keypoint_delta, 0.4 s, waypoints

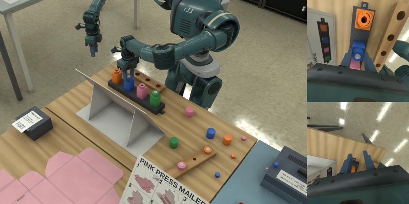R -275 1053 1446, 1 100 -1, 19 1 98, 33. L -83 1087 1292, 0 100 -1, 68 0 73, 34. Base. Camera 2050, 3 70 71, 100 -4 0

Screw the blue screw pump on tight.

R500500500 L500500499507500507493500490 B500500500
